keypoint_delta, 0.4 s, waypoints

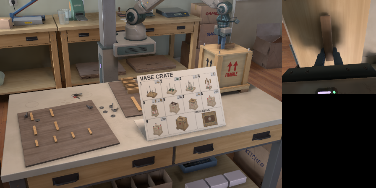R 487 503 1706, 4 100 1, 33 0 -95, 22. Base. Camera 776, 1 44 90, 100 -1 0

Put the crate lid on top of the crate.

R500500500491500528510500472 B500500500
